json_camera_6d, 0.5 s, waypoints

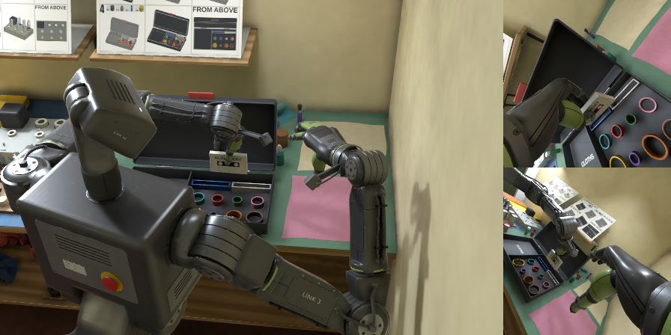R 119 -20 1349, -22 34 91, -40 -88 24, 96, tips 15 -12 123, 21 106 124, 4 106 125, -13 107 122, -28 104 102. L -58 -26 1624, -22 72 66, -29 59 -75, 7, tips 15 -35 124, 21 -57 126, 4 -55 126, -13 -53 122, -28 -53 109. Base. Camera 1953, -4 -77 -63
{"right": {"position": [0.119, -0.020, 1.349], "rotation": [-0.889, 0.319, -0.329, -0.404, -0.884, 0.235], "gripper": 0.096, "thumb": [0.015, -0.012, 0.123], "index": [0.021, 0.106, 0.124], "middle": [0.004, 0.106, 0.125], "ring": [-0.013, 0.107, 0.122], "little": [-0.028, 0.104, 0.102]}, "left": {"position": [-0.058, -0.026, 1.624], "rotation": [0.932, 0.355, -0.078, -0.289, 0.595, -0.750], "gripper": 0.007, "thumb": [0.015, -0.035, 0.124], "index": [0.021, -0.057, 0.126], "middle": [0.004, -0.055, 0.126], "ring": [-0.013, -0.053, 0.122], "little": [-0.028, -0.053, 0.109]}, "base": [0.000, 0.000, 0.000]}

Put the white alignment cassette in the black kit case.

{"right": {"position": [0.119, -0.019, 1.350], "rotation": [-0.889, 0.316, -0.331, -0.403, -0.882, 0.243], "gripper": 0.096, "thumb": [0.015, -0.012, 0.123], "index": [0.021, 0.106, 0.124], "middle": [0.004, 0.106, 0.125], "ring": [-0.013, 0.107, 0.122], "little": [-0.028, 0.104, 0.102]}, "left": {"position": [-0.002, -0.007, 1.643], "rotation": [0.933, 0.351, -0.081, -0.286, 0.584, -0.759], "gripper": 0.000, "thumb": [0.013, -0.052, 0.118], "index": [0.020, -0.046, 0.122], "middle": [0.004, -0.051, 0.124], "ring": [-0.012, -0.050, 0.120], "little": [-0.028, -0.053, 0.109]}, "base": [0.000, 0.000, -0.001]}
